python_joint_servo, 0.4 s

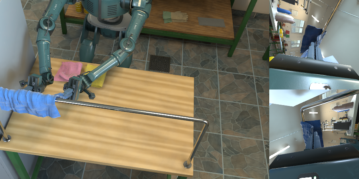R joints 84 5 -116 30 -40 -56 57, 809 -165 1082, 86 -9 50, 50 -5 -87, 2. L joints 73 -2 -76 33 -79 -43 53, 780 12 1089, 85 -15 50, -49 9 87, 2. Torso joints 332. Base. Camera 1529 404 2210, -61 -7 -79, -20 98 7
right.servo_j([1.462, 0.090, -2.023, 0.517, -0.691, -0.969, 0.993])
right.gripper.move(0.002)
left.servo_j([1.281, -0.040, -1.329, 0.581, -1.383, -0.755, 0.921])
left.gripper.move(0.002)
torso.move(0.332)
base.move(0.000, 0.000, 0.000)

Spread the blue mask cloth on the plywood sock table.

right.gripper.move(0.000)
left.gripper.move(0.001)
